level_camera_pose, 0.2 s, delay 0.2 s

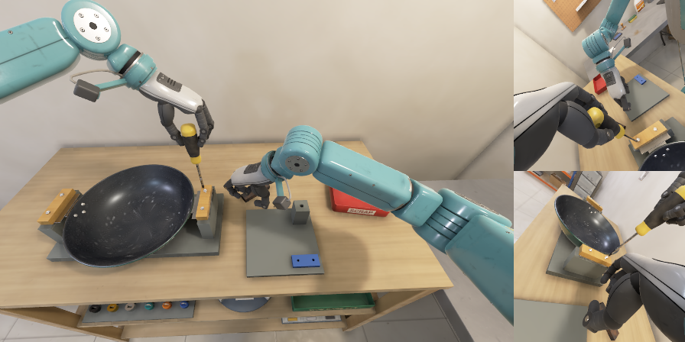R -23 433 313, 0 100 0, -90 0 44, 23, tips 16 21 106, 17 73 108, 6 44 74. L -140 274 362, -1 100 0, -99 -1 -11, 23, tips 15 -26 125, 23 -64 126, 6 -63 125. Base. Head -3 46. Camera 575, 0 72 70, 100 0 0
R494608328500600500410500544023t500500500i500500500m500500500 L465569341499600500401499489023t500500500i500500500m500500500 B500500500 E500500

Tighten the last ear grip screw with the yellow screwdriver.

L465568341500600500438500421008t501480494i499512496m500507498
